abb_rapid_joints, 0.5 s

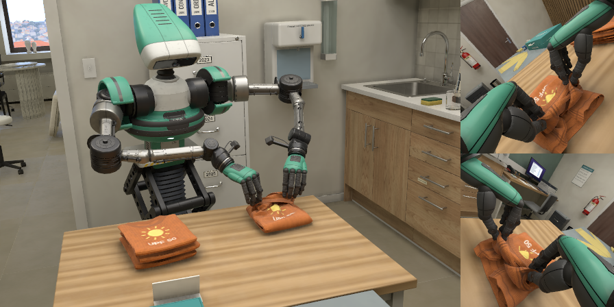R joints 75 27 -87 105 -162 59 -102, 533 77 65, 25 23 -94, 91 28 31, 0, tips 17 37 125, 22 52 126, 7 50 126, -13 47 122, -28 49 110. L joints 99 66 -113 102 115 -16 -24, 550 184 62, 14 -29 -95, -74 60 -30, 0, tips 15 -34 124, 21 -49 125, 4 -49 126, -13 -47 122, -28 -49 109. Torso joints 229. Base. Camera 1730 -707 641, -83 48 -28, 51 86 -4
T_ROB_R: MoveAbsJ [74.7,26.8,-87.2,105.5,-162.4,59.1,-101.6], vmax, fine, tool0;
T_ROB_R: g_MoveTo 0.0;
T_ROB_R: Set_thumb [16.9,36.8,124.9];
T_ROB_R: Set_index [22.1,52.0,126.2];
T_ROB_R: Set_middle [6.6,50.4,125.9];
T_ROB_R: Set_ring [-12.7,47.0,122.1];
T_ROB_R: Set_little [-27.8,48.8,109.5];
T_ROB_L: MoveAbsJ [99.3,65.7,-113.2,102.5,114.6,-15.7,-24.3], vmax, fine, tool0;
T_ROB_L: g_MoveTo 0.0;
T_ROB_L: Set_thumb [15.1,-34.3,124.4];
T_ROB_L: Set_index [20.9,-49.2,125.3];
T_ROB_L: Set_middle [3.7,-49.4,125.9];
T_ROB_L: Set_ring [-12.6,-46.7,122.0];
T_ROB_L: Set_little [-28.0,-49.1,109.1];
Set_torso [228.6];
Set_base [0.0,0.0,0.0];

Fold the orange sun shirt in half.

T_ROB_R: MoveAbsJ [75.6,26.0,-87.5,106.2,-159.2,62.0,-102.8], vmax, fine, tool0;
T_ROB_R: Set_thumb [19.8,73.2,106.5];
T_ROB_R: Set_index [18.7,31.3,116.6];
T_ROB_R: Set_middle [5.2,39.7,120.1];
T_ROB_R: Set_ring [-12.6,46.6,121.9];
T_ROB_R: Set_little [-27.8,48.7,109.5];
T_ROB_L: MoveAbsJ [104.7,65.9,-118.8,104.8,106.6,-16.0,-14.8], vmax, fine, tool0;
T_ROB_L: Set_thumb [18.8,-68.7,108.2];
T_ROB_L: Set_index [18.8,-29.7,115.7];
T_ROB_L: Set_middle [5.1,-38.4,119.9];
T_ROB_L: Set_little [-27.9,-49.0,109.1];
Set_base [0.1,0.0,0.0];
